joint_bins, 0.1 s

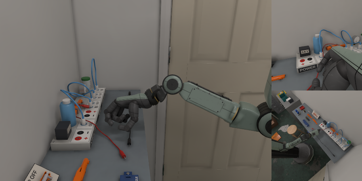R joints -14 -6 116 23 -57 23, 544 242 48, 10 64 -76, 99 0 13, 10, tips 22 36 128, 23 77 131, 8 53 89, -13 49 80. Torso joints 655. Base. Camera 106 768 467, 51 -77 -37, -84 -55 0

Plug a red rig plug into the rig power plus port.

130 130 126 137 121 116 21 128 128 128 128 128 128 128 128 128 128 128 128 128 128 128 128
